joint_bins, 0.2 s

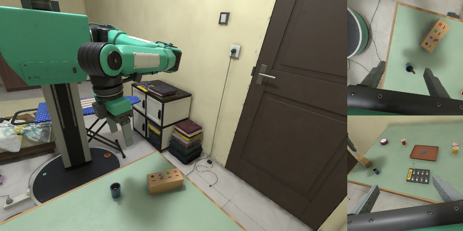R joints 27 40 -12 129 -129 76 12, 586 -223 245, 72 45 -53, 52 -86 -3, 110. L joints 85 24 -81 84 -101 103 -21, 657 121 181, 2 15 -99, 98 18 5, 79. Torso joints 599. Camera 1059 7 463, -72 52 -46, 55 83 9

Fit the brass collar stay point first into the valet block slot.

131 128 128 128 129 130 129 255 141 104 104 96 139 128 104 176 124
